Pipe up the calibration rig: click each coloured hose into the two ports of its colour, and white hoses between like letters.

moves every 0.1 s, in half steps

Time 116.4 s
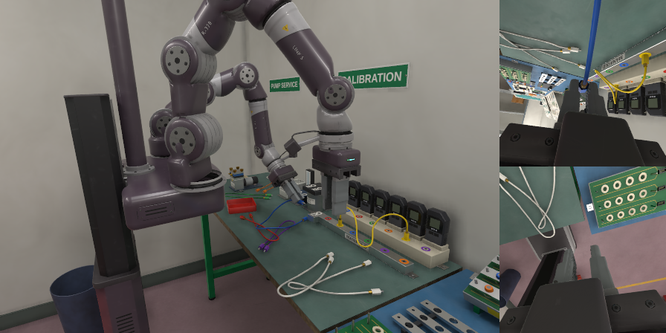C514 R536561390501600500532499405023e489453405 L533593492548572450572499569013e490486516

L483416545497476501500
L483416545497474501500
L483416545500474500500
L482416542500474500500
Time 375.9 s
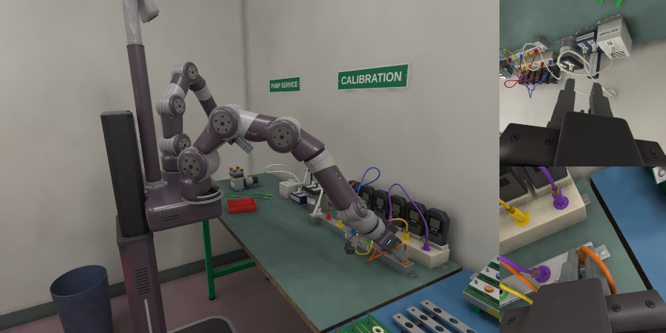C514 R601620438571570510517497401012e517528445 L492570596569569478530500595023e428477570

R496512499499500504500
R498502499499500502500
R500496500498500499500
R500494500499500497500
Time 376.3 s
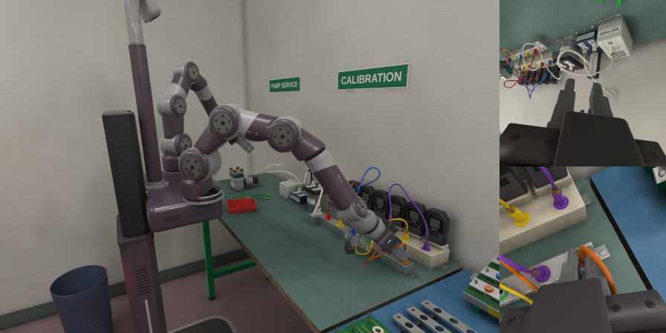C514 R601620438571570510517497401012e517528445 L493570595569569478530500595023e428477569

hold
hold
R500494500501500498511 L499516508
L501530515
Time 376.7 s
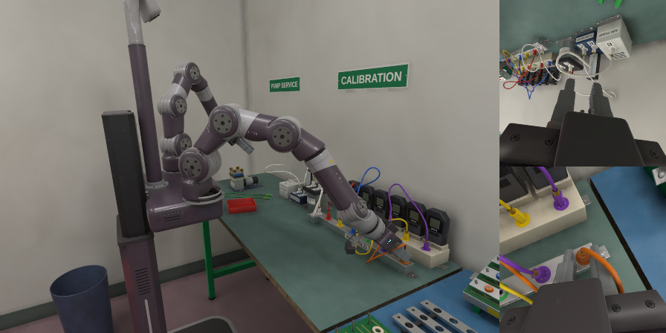C514 R602620438571569510517497401023e517528445 L493572596569569478530500595023e429478571

L502524513
Re512490496 L499508504e506506508
Re521482494 Le500502500
Re523482495 Le501502498
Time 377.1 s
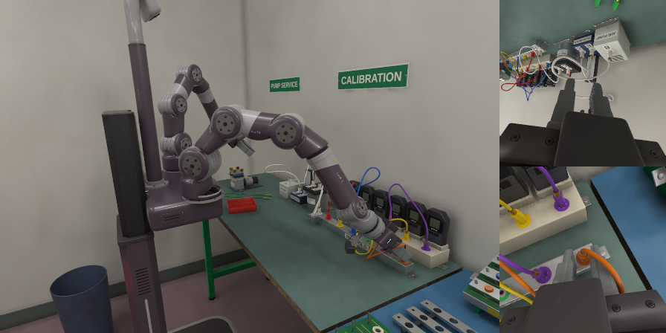C514 R602620438571569510517497401023e519525445 L494574597569569478530500595023e430479573

R498498499
hold
hold
hold
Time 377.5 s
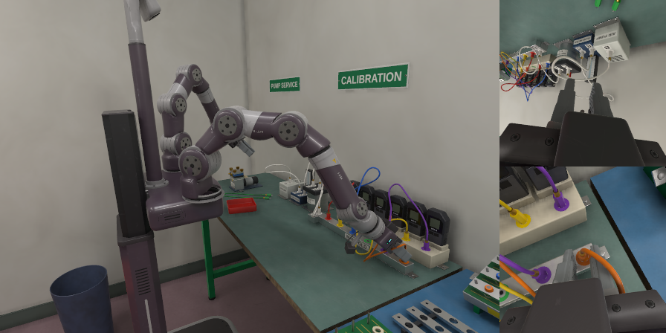C514 R602620438571569510517497401023e520524444 L494574597569569478530500595023e430479573

R492492498500502500500 L499510504
R477476493 L505540516
R459458489500504500500 L510566528
R444440484500506500500 L511574531
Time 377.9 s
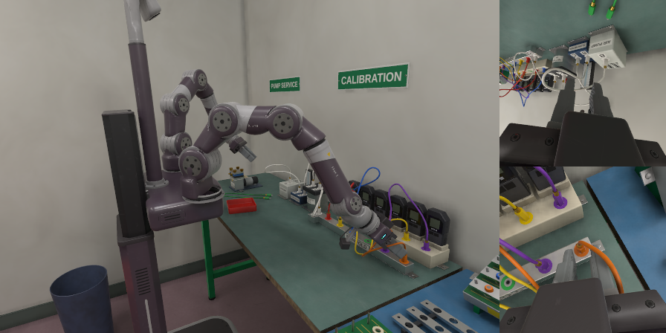C514 R596614436572569508514497401023e517519444 L496584601568569478530501595023e434484580

R435430481500508500500 L512576529
R432428478500510500500 L513576525
R434434470500514500500 L513576523
R442442458501526503500 L517576520
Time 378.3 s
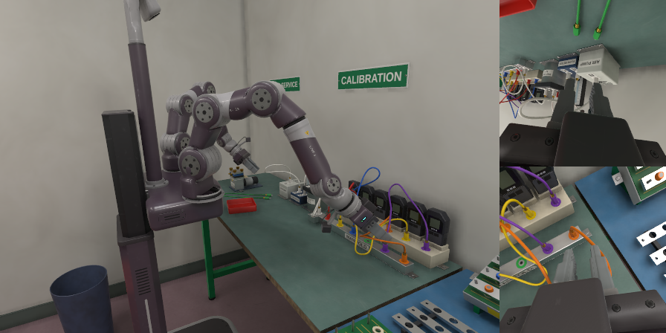C514 R582599431572569501504497400023e505504444 L499601606569569477531501595023e442497592

R447452449503538505500 L518578516
R452468446506546508500 L518576514503498499500
R447480451506548515500 L518570510e531560533
R434492470507540523500 L515554507
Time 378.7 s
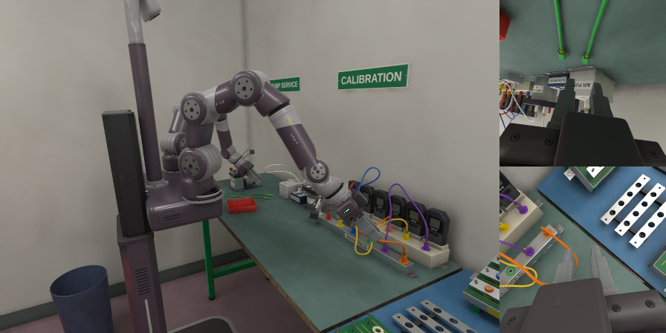C514 R571594421563575481472500404023e495497447 L503617609569569478530500595023e448511600

R421498497510528533500 L507534504500498500500
R415500527514512540500 L502514501
R416498544517500545500
R419496549517494545500
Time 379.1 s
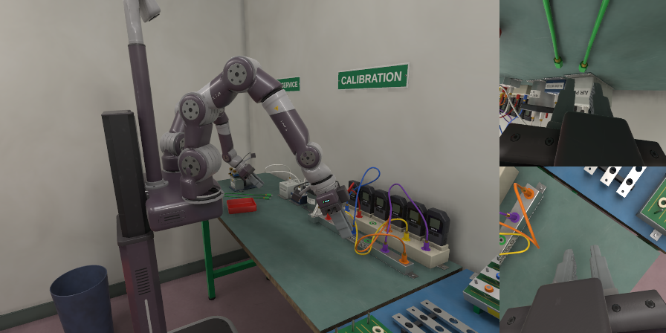C514 R554594427537592486465500406023e491488450 L504620609569569478530500596023e450515601

R418488551517492545500
R419480549515494543500
R421472548513494542500
R428462546513492542500
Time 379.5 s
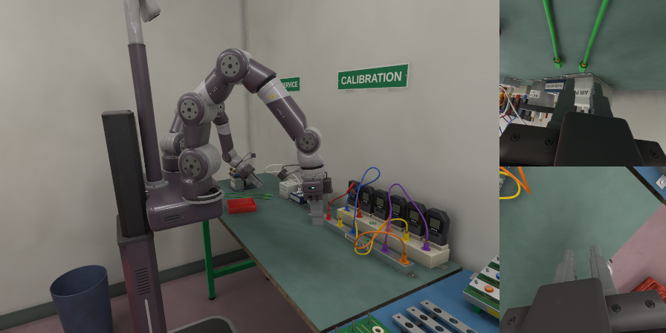C514 R537589438508600497469500405023e486483453 L504620609569569479529500596023e450515601

R438456541512492540500
R465460531508494526500
R486470517504496512500
R496486507501498504500
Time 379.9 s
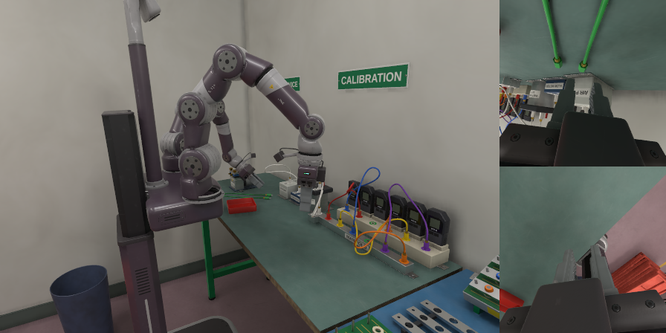C514 R531581444493600502473500404023e484480456 L504620609569569479529500596023e450515601

hold
hold
R499498497
hold
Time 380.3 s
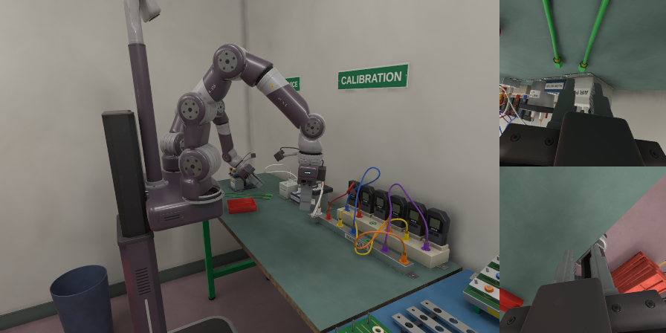C514 R531581444492600502473500404023e484480456 L504620609569569479529500596023e450515601

hold
L501498498
hold
hold
hold
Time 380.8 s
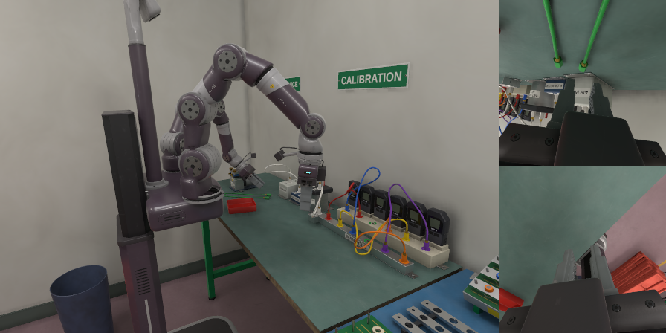C514 R531581444492600502473500404023e484480456 L505620609569569479529500596023e451515601

L513518494
L527536488
L529540488
L522534490
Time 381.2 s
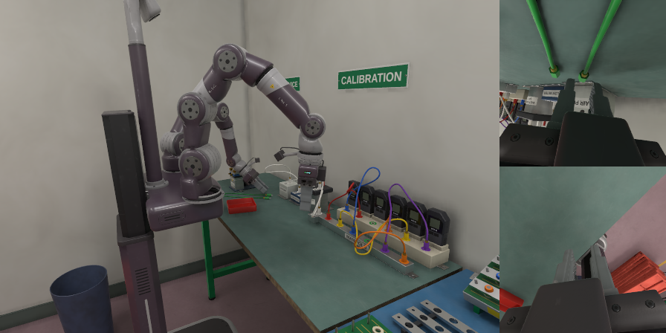C514 R531581444492600502473500404023e484480456 L510627607569569478530500596023e455520601

L515524492
L510516495
L507510498
L504504499
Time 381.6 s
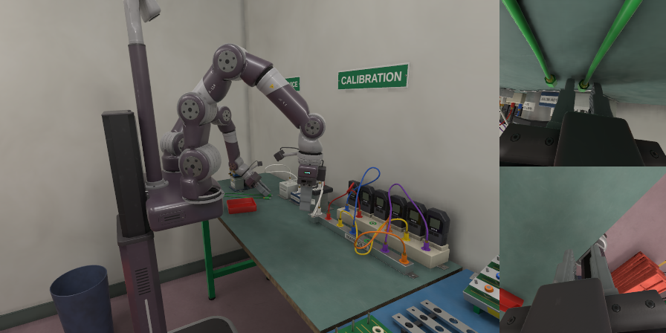C514 R531581444492600502473500404023e484480456 L512631606569569478529500596023e457525601

L501502498
hold
hold
L498498499500500500477
hold
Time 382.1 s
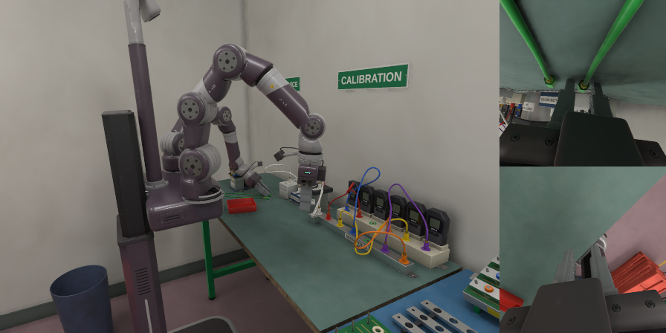C514 R531581444492600502473500404023e484480456 L512631606569569479529500596021e458525601

hold
hold
L498484499501500498500
L497456501499500497500
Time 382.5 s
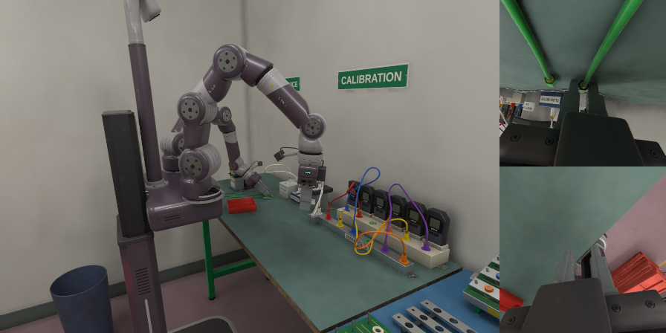C514 R531581444492600502473500404023e484480456 L512630606569569479529500596014e457524601

L497424503495500496500
L494398504489500494500
L494382506484498492500
L498376508479494493500
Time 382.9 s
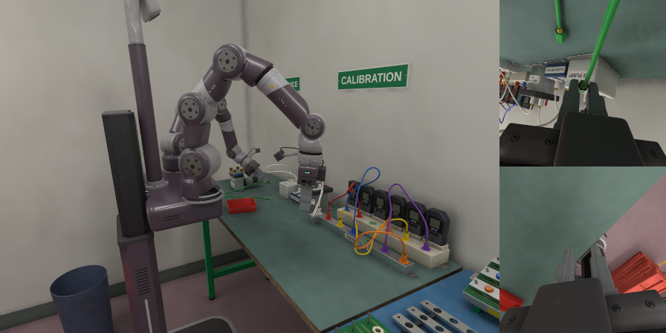C514 R531581444492600502473500404023e484480456 L512610608572565475528505596014e452510598

L500372506473492493500
L499376504470492494500
L499378504468492496500
L501376503463490496500
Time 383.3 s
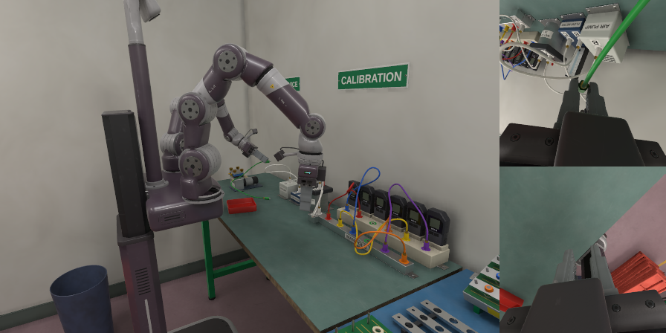C514 R531581444492600502473500404023e484480456 L512583609576556468522524595014e444495593

L502376501461488498500
L501380498460488500500
L501380496458488501500
L503380497456488500500
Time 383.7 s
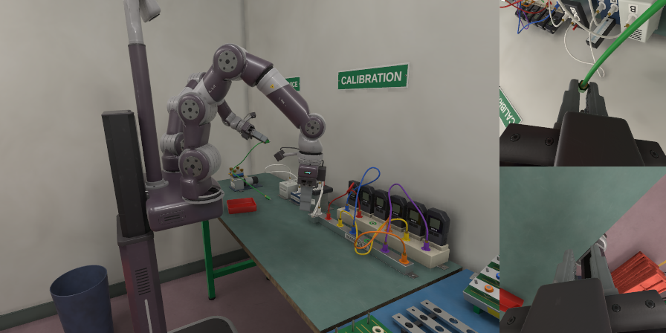C514 R531581444492600502473500404023e484480456 L513558609580546461513551585014e439486587

L503382497455490502500
L504384495454490504500
L504382493451490507500
L503382490451492507500
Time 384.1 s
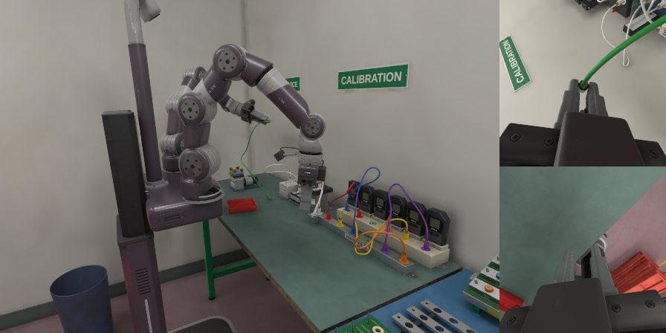C514 R531581444492600502473500404023e484480456 L514533609582535454503577564014e435481583

L499384489453494508500
L496384486453494508500
L492388479453496508500
L487388468455498508500
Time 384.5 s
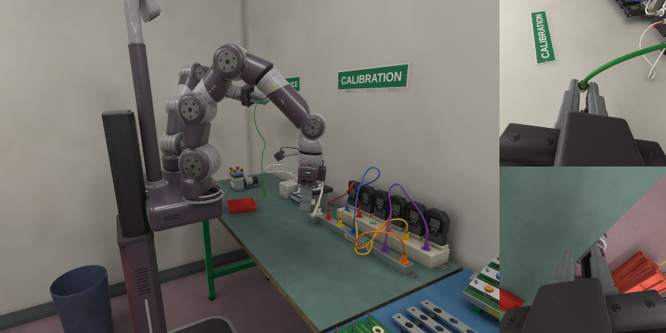C514 R531581444492600502473500404023e484480456 L514509606582524448494594534014e432477579

L479398449461500508500
L472420424468500506500
L474448401475500505500
L485476386484502505500
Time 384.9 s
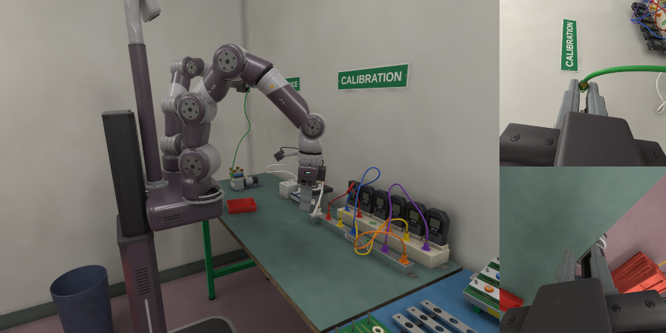C514 R531581444492600502473500404023e484480456 L509492591582515444489599510014e425472565

L494496395490502505500
L498504423
L498506455
hold
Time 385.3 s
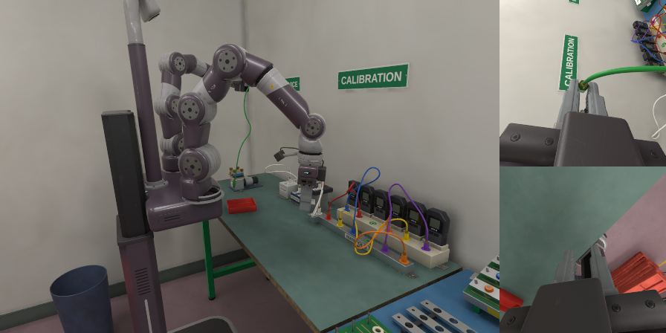C514 R531581443492600502473500404023e484480456 L509491573581514443487599506014e419470554

L498502499499500502500
hold
hold
L498498499
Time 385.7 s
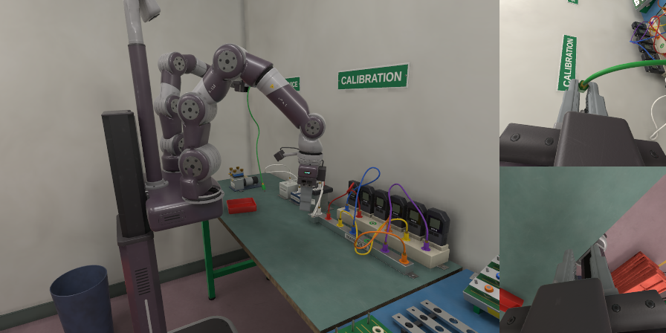C514 R531581444492600502473500404023e484480456 L509492573581514443486599505014e419470554

hold
hold
hold
hold
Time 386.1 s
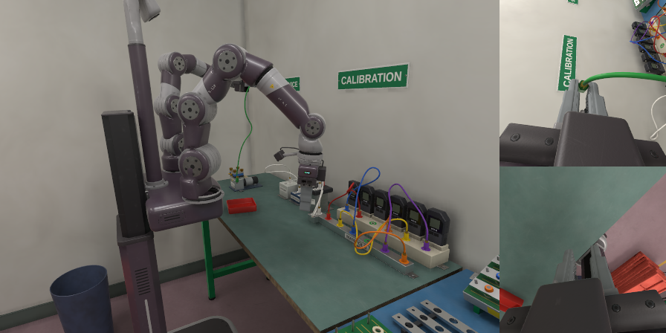C514 R531581444492600502473500404023e484480456 L509492573581514443486599505014e419470554

hold
hold
hold
hold
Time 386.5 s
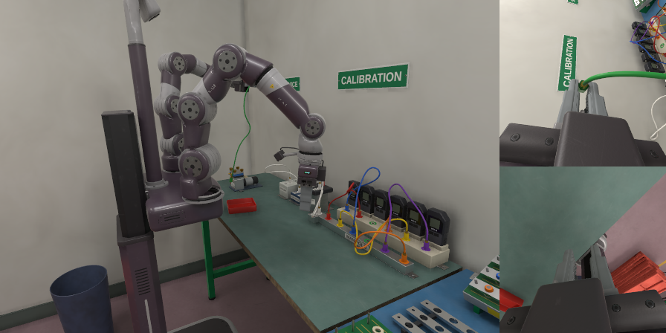C514 R531581444492600502473500404023e484480456 L509492573581514443486599505014e419470554

hold
hold
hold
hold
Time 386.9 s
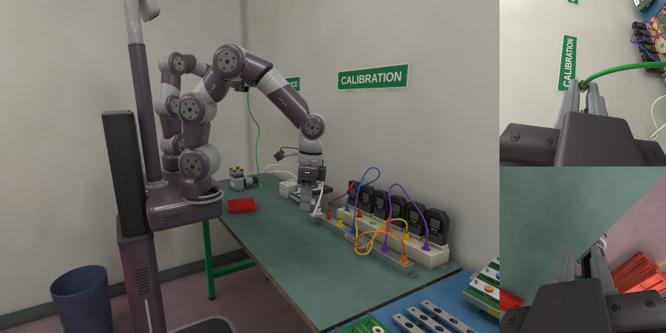C514 R531581444492600502473500404023e484480456 L509492573581514443486599505014e419470554

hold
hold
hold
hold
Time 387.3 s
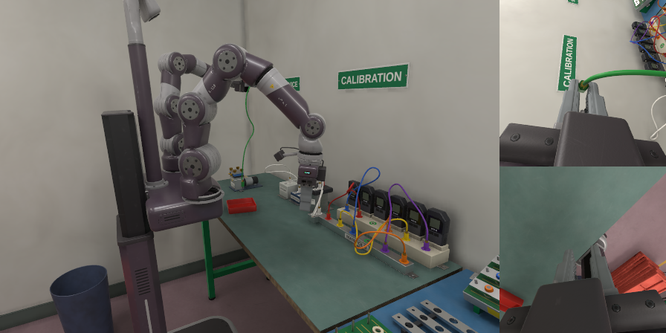C514 R531581444492600502473500404023e484480456 L509492573581514443486599505014e419470554

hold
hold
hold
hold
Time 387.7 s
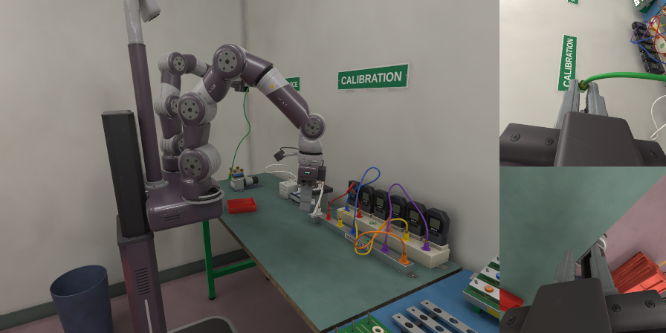C514 R531581444492600502473500404023e484480456 L509492573581514443486599505014e419470554

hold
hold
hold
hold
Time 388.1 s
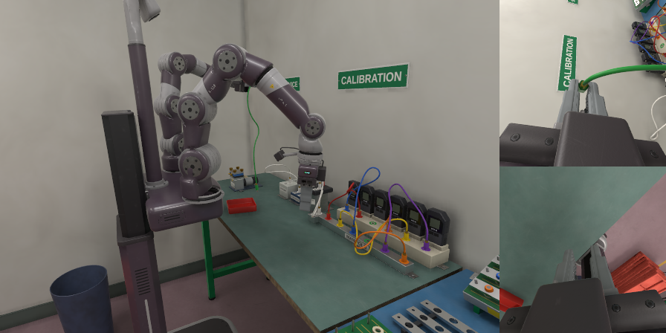C514 R531581444492600502473500404023e484480456 L509492573581514443486599505014e419470554

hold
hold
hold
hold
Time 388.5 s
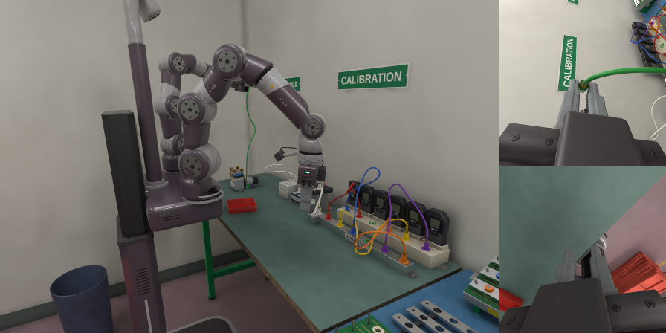C514 R531581444492600502473500404023e484480456 L509492573581514443486599505014e419470554

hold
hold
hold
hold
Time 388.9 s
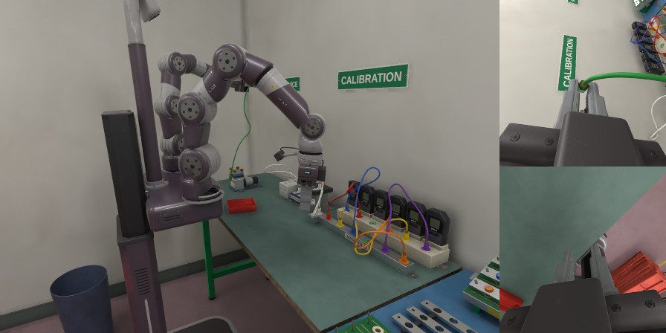C514 R531581444492600502473500404023e484480456 L509492573581514443486599505014e419470554

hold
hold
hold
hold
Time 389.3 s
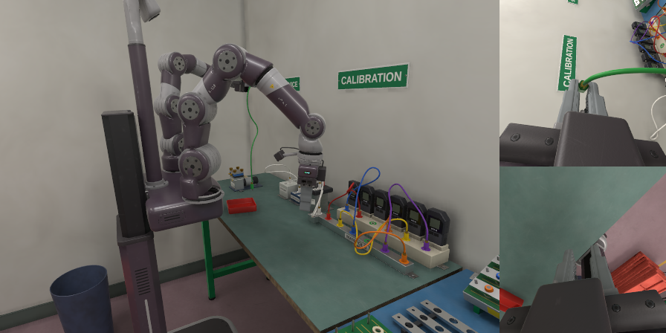C514 R531581444492600502473500404023e484480456 L509492573581514443486599505014e419470554

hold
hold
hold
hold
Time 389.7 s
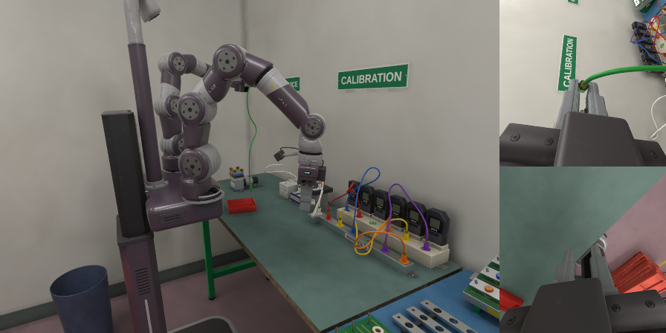C514 R531581444492600502473500404023e484480456 L509492573581514443486599505014e419470554

B500495500
B500485500
B500473500
B500461500
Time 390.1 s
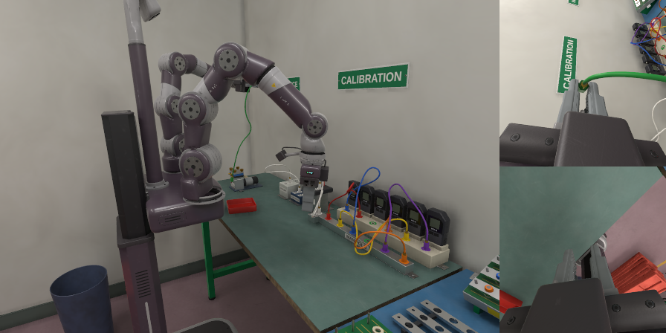C514 R533581439492600501473499404023e486480450 L511492569581514443486599505014e421470548

B501451499
B501443499
B500438500
B500437500
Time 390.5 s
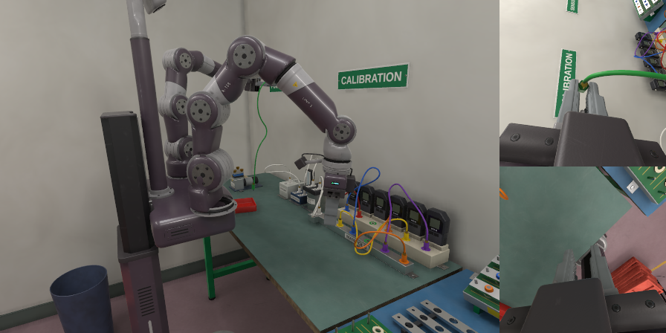C514 R543581417492600502473500404023e496480429 L522492546581514443486599505014e432470527

B501438499
B501442499
B500448500
B500458500
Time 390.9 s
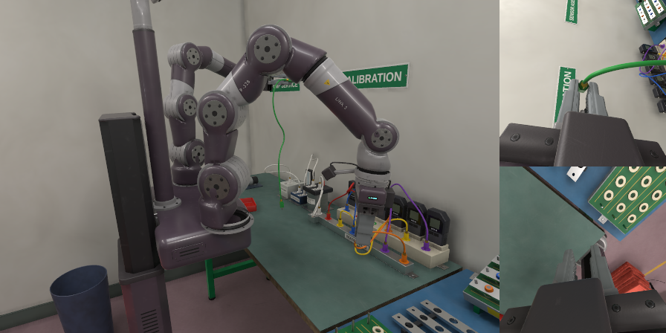C514 R554582393492600502473500404023e507480406 L533492522581515443486599506014e442470504

R494496504500500500500 B500470500
B500482500
hold
hold
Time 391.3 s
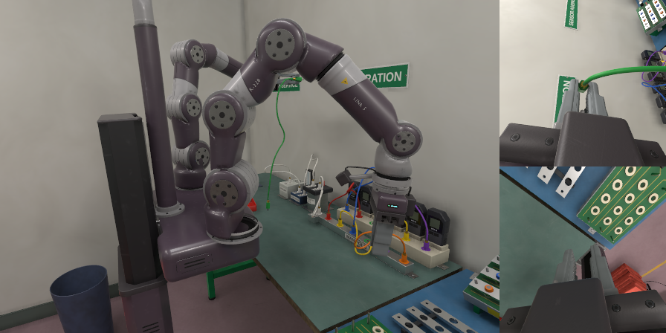C514 R557581385492600502473500404023e510480398 L536492514581515443486599506014e446470496

hold
hold
hold
hold
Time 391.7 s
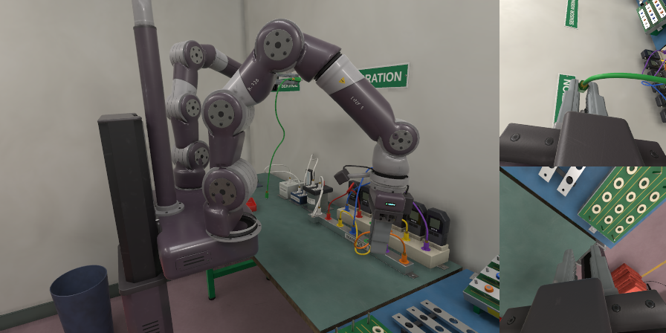C514 R557581386492600502473500404023e510480398 L536492515581514443486599505014e446470496

hold
hold
hold
hold
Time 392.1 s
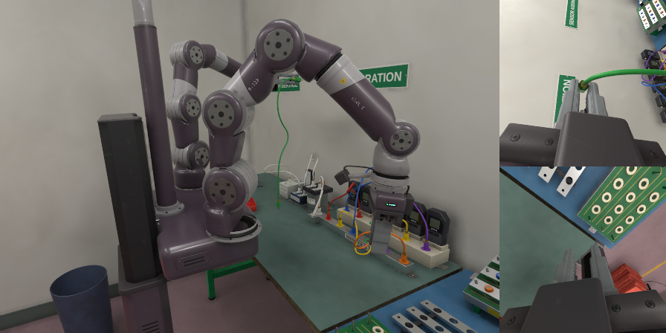C514 R557581386492600502473500404023e510480398 L536492515581514443486599505014e446470496

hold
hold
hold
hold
